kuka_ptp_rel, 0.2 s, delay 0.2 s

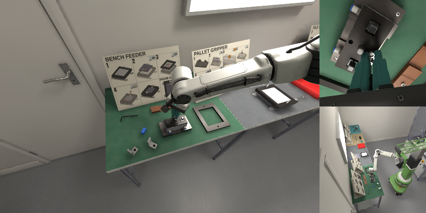R joints 49 92 -118 113 80 -64 120, 812 -38 74, 0 0 -100, 82 58 0, 8. Torso joints 515. Base. Head -22 50. Camera 513 167 572, 59 -23 -77, -37 -93 0

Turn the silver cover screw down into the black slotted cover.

PTP_REL {A1 -0.49, A2 0.16, A3 -0.36, A4 -0.32, A5 0.19, A6 0.45, A7 -12.11}
GRIP(23.4)
